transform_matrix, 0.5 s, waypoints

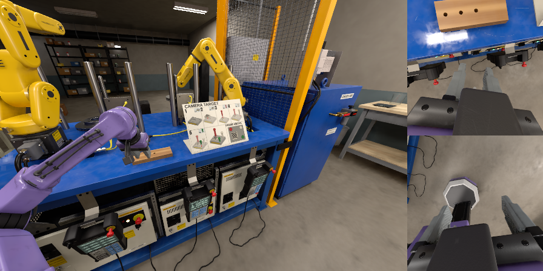R 430 -269 1197, 0 0 -100, 1 -100 0, 94. L 458 467 1034, 43 23 -87, 48 -88 0, 34. Base. Camera 134 39 1354, 82 38 -44, 42 -91 0
right matrix: 1.000 0.009 0.002 0.430 0.009 -1.000 0.000 -0.269 0.002 0.000 -1.000 1.197; gripper: 0.094
left matrix: 0.767 0.477 0.429 0.458 0.417 -0.879 0.232 0.467 0.487 0.001 -0.873 1.034; gripper: 0.034
base: 0.000 0.000 0.000

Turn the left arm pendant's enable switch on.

right matrix: 1.000 0.000 0.000 0.430 0.000 -1.000 0.000 -0.269 0.000 0.000 -1.000 1.197
left matrix: 0.764 0.470 0.442 0.457 0.408 -0.883 0.232 0.467 0.499 0.003 -0.867 1.034
base: -0.074 -0.010 0.271
